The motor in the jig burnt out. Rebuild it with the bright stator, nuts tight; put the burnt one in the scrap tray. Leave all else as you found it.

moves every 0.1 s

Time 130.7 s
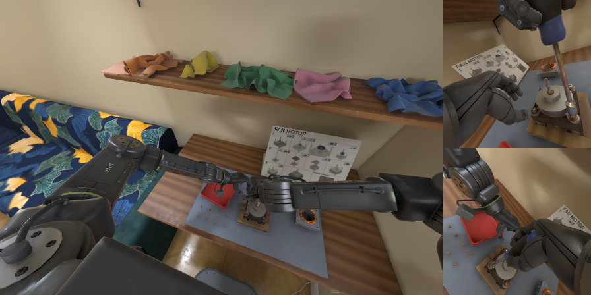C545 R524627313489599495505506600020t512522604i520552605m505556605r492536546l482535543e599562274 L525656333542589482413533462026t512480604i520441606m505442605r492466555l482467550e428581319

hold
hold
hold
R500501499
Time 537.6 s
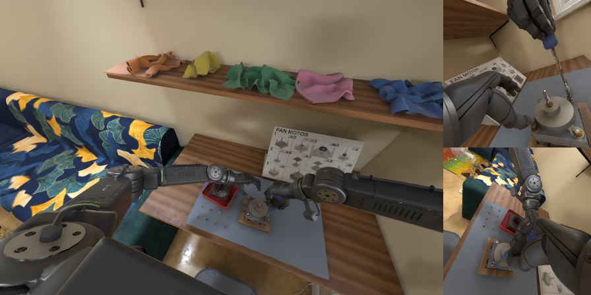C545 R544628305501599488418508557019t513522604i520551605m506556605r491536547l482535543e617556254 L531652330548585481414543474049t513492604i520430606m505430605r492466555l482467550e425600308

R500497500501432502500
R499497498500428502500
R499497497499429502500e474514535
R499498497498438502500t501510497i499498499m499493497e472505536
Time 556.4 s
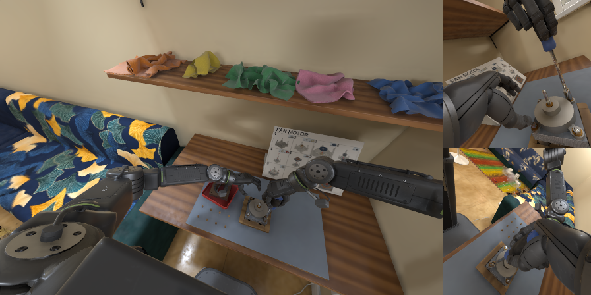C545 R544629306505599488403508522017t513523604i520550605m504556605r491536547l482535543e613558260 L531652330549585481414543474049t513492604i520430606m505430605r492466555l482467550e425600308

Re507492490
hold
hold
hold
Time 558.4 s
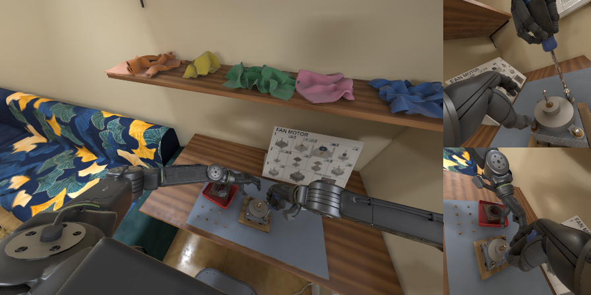C545 R543629307492599490468507595017t512523604i520550605m504556605r491536547l482535543e618567251 L531652330548585481414543474049t513492604i520430606m505430605r492466555l482467550e425600308

hold
hold
R500502500500523499500
R500502500501541500500
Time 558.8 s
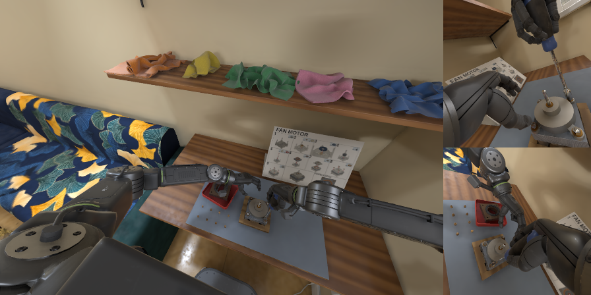C545 R543629307491599491479507597017t512524604i520550605m504556605r491536547l482535543e617567251 L531652330548585481414543474049t513492604i520430606m505430605r492466555l482467550e425600308

R500501501501541500500
R500501500
R500500500501511500500
hold
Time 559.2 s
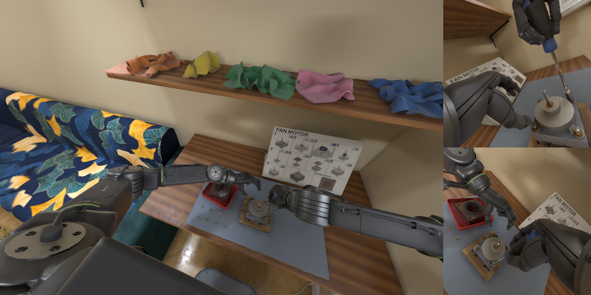C545 R543630307488599494508507599017t512523604i520550605m504556605r491536547l482535543e615573253 L531652330548585481414543474049t513492604i520430606m505430605r492466555l482467550e425600308

hold
hold
R499499499501493499500e502493500
R499498499501487499500
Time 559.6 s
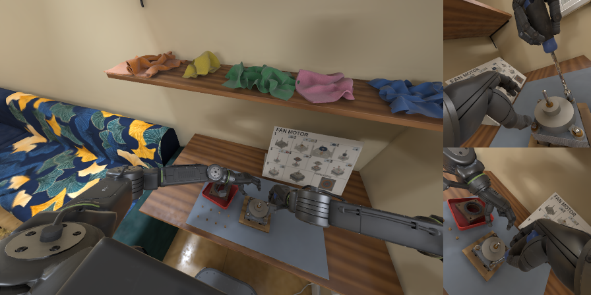C545 R543630307489599494505506600017t512523604i520550605m504556605r491536547l482535543e615573253 L531652330548585481414543474049t513492604i520430606m505430605r492466555l482467550e425600308

R500497499500484500500
R500496499500486500500
R500495499500490500500
R500494499
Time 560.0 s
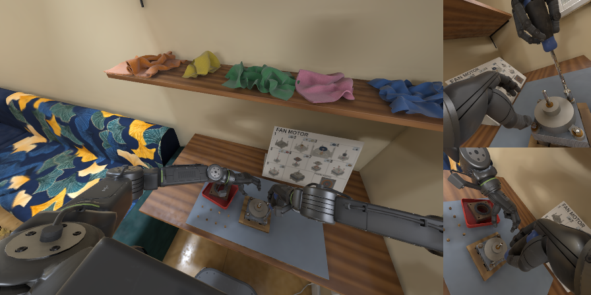C545 R543629307490599492490507599017t513523604i520550605m504556605r491536547l482535543e616570252 L531652330548585481414543474049t513492604i520430606m505430605r492466555l482467550e425600308

hold
hold
hold
hold
R499494498t499518494i499496499m500487495 L498502505500499504500
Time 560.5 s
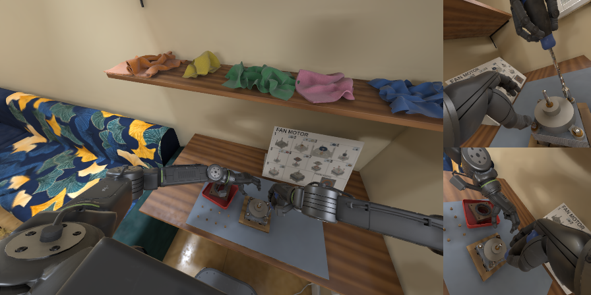C545 R543628307490599493489506599017t513523604i520550605m504556605r491536547l482535543e616569252 L531652330548586481414543474049t513492604i520430606m505430605r492466555l482467550e425600308

R499489499t499516495i500497499m500488495 L496506512500499508500e508485514
R500485501500497500500t499514495m500489495 L493511522500498513500e513478520
R501485504500492500500t499513496i500498499m501489496 L492514527500498516500e518475522
R503489511500480500500t499512496m501490496 L492513527500497515500e519477520
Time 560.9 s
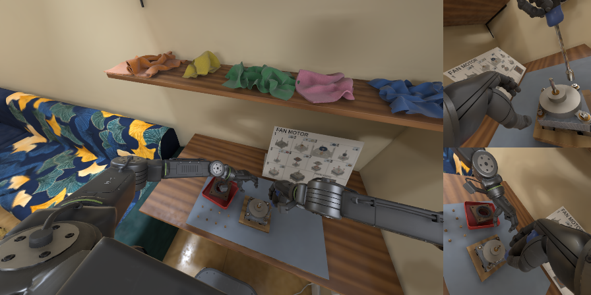C545 R544624307491599492484507599018t512523604i521550605m505556605r491536547l482535543e617567252 L529656337537591482409531473049t513492604i520430606m505430605r492466555l482467550e428595313

R505494517499468500500i499499500 L493510523500498513500e517482515
R508497524499455500500t500512497 L495506515500498509500
R510497530500448500500m499491497 L497502507
R509496533501445501500t500511497 L498500502
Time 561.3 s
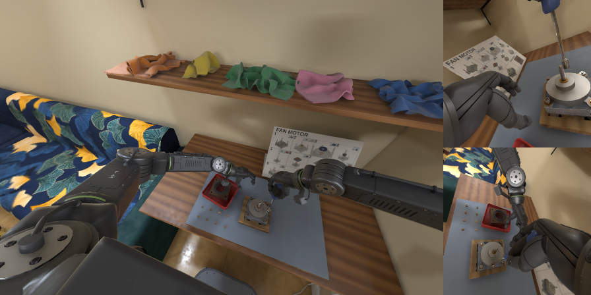C545 R546624315497599486440509579019t512522604i520550606m505556605r491536547l482535543e616561253 L527659342528594482407522471049t513492604i520430606m505430605r492466555l482467550e432590317

R506496532502447502500
R497497525501450502500m500490496
R489498518501452502500
R479498514501449501500
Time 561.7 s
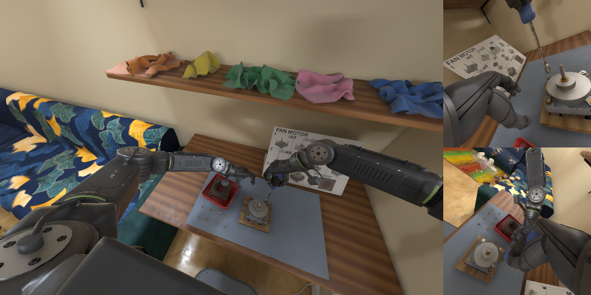C545 R546623323503599487407508535019t512522604i520550606m504556605r491536547l482535543e610562262 L527659342528594482407522470049t513492604i520430606m505430605r492466555l482467550e432589317

R472499512501445501500e455512547
R468499511500443500500e446502551
R468499510500446500500e443490548
R473500508500455500500e447485540
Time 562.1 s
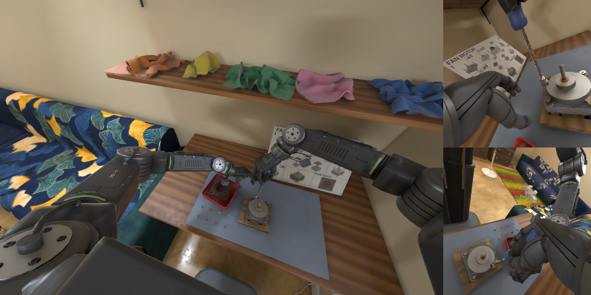C545 R537623327510599491404507475019t512522604i520550606m504556605r491536547l482535543e595564277 L527658342528594482407522470049t513492604i520430606m505430605r492466555l482467550e432589317

R480502506501466500500e456487530
R489507503501479500500e469490519
R496511502e479496513
R499510500e488498507
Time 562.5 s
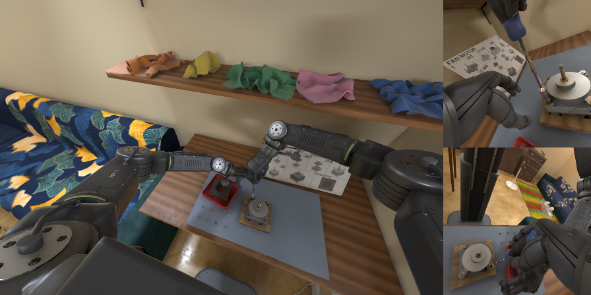C545 R533626329511599494412507452019t512522604i520550606m504556605r491536547l482535543e584560285 L527658342528594482407522471049t513492604i520430606m505430605r492466555l482467550e433589317

hold
hold
hold
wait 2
R501499498500499500500
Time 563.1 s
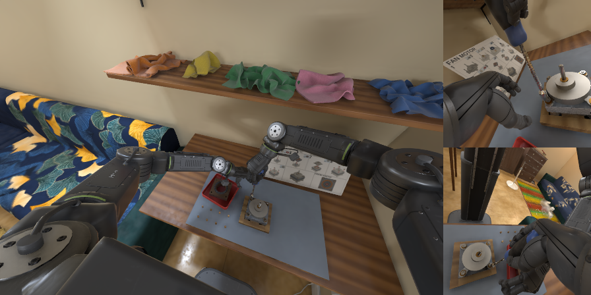C545 R533627329511599494413507452019t512522604i520550606m504556605r491536547l482535543e583560285 L527658342528594482407522471049t513492604i520430606m505430605r492466555l482467550e432589317

hold
L501499498
hold
hold
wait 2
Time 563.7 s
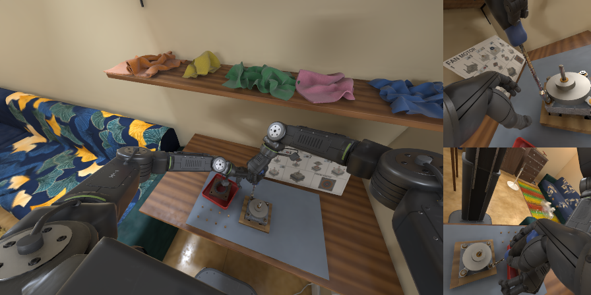C545 R533627329512599494413507451019t512522604i520550606m504556605r491536547l482535543e583560285 L527658342528594482407522471049t513492604i520430606m505430605r492466555l482467550e433589317

R500499499e499506500
Re500512499
hold
R501501498e500513499
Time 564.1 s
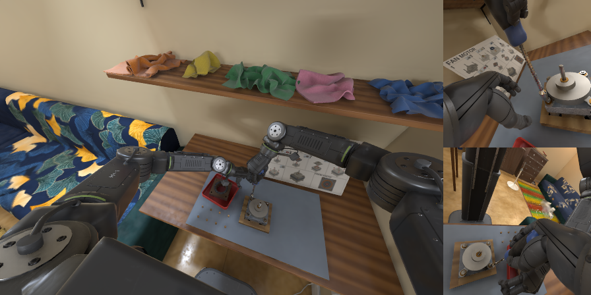C545 R533627329512599494413507451019t512522604i520550606m504556605r491536547l482535543e583562285 L527658342528594482407522471049t513492604i520430606m505430605r492466555l482467550e433589317

R501503497
R500504497
R500504497499502500500
R500502498500509500500
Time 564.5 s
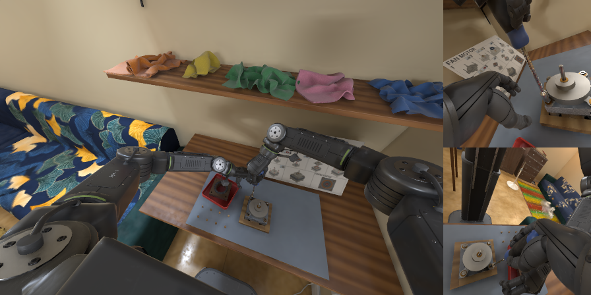C545 R533628329511599493412507452019t512522604i520550606m504556605r491536547l482535543e584564284 L527658342528594482407522471049t513492604i520430606m505430605r492466555l482467550e433589317

R500501499500520500500
R499502499500540500500e528498483
R499502500501559500500e538490477
R500501500501572501500
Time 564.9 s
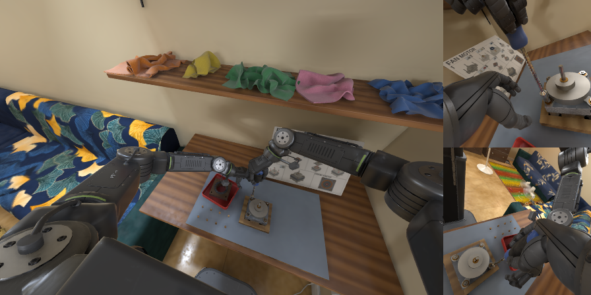C545 R532628329509599490400509496018t512522604i520550606m505556605r491536547l482535543e591563281 L527658342528594482407522471049t513492604i520430606m505430605r492466555l482467550e433589317

R500501500501575502500t501511498m500492497e534467478
R499501500501567502500
R499501500501557502500
R499501499501549502500m500490496e493457502
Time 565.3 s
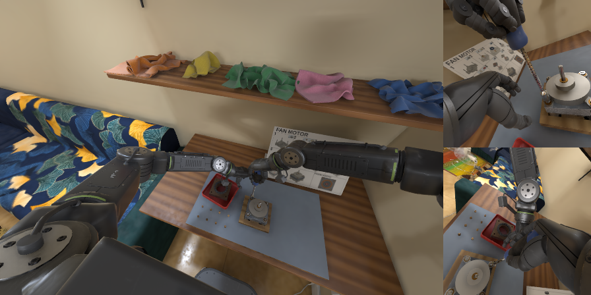C545 R532628330500599488423508564018t513522604i520551606m505556605r491536547l482535543e598551276 L527658342528594482407522471049t513492604i520430606m505430605r492466555l482467550e433589318

R499502497500548502500e501486498
R498502498500551501500e511522493
R500501500501556501500m500491497
R501501502502556501500
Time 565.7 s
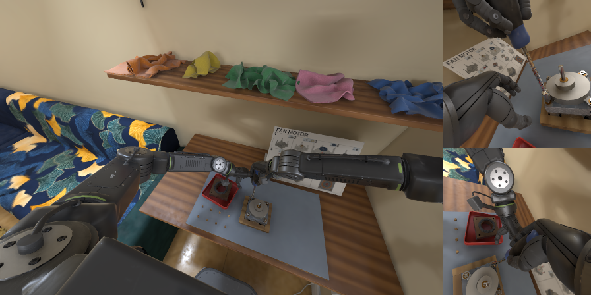C545 R531628330492599490469508595018t512523604i520551606m505556605r491536547l482535543e600552274 L527659342528594482407522471049t513492604i520430606m505430605r492466555l482467550e433589317

R502500502503551501500
R500498501
R499496500501512500500
R499495499500493500500
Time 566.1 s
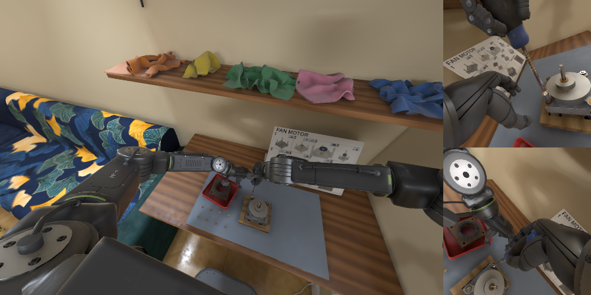C545 R531628330489599494502506600018t513522604i520551606m505556605r491536547l482535543e599558275 L527658342528594482407522471049t513492604i520430606m505430605r492466555l482467550e433589317

R500495498500479500500e505488497
R500497497500464500500
R500498496499450500500
R500498497499443500500
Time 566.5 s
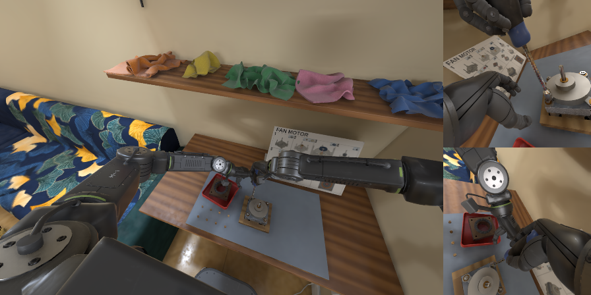C545 R531628329493599489462508592019t513522604i520551606m505556605r491536547l482535543e601554274 L527658342528594482407522471049t513492604i520430606m505430605r492466555l482467550e432589317

R501497499501443501500
R501497501502445501500e498510502
R500497500501441502500
R500498498500434501500
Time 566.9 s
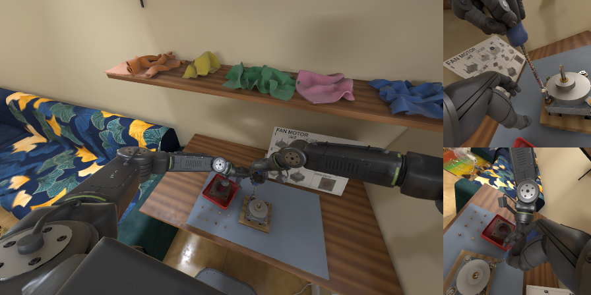C545 R532628329502599487415509551019t513522604i520551606m505556605r491536547l482535543e600554274 L527659342528594482407522471049t513492604i520430606m505430605r492466555l482467550e433590317

R500499496499427502500e474536519
R500499496499424502500e462528525
R500498497499431502500e456513529
R499498497499444502500e459501525
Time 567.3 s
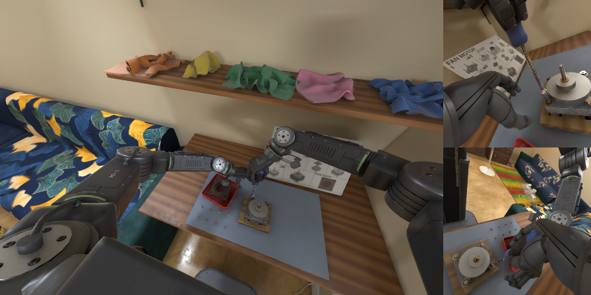C545 R533627329509599491404507475019t513522604i520551606m505556605r491536547l482535543e591563280 L527658342528594482407522470049t513492604i520430606m505430605r492466555l482467550e432589317

R500498497500462501500
Re481493512
hold
hold
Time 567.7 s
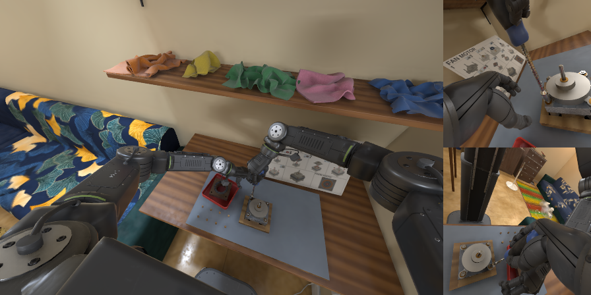C545 R533627329511599493413506452019t513522604i520551606m505556605r491536547l482535543e584561285 L527658342528594482407522470049t513492604i520430606m505430605r492466555l482467550e433589317

hold
R500499499500500499500
hold
hold
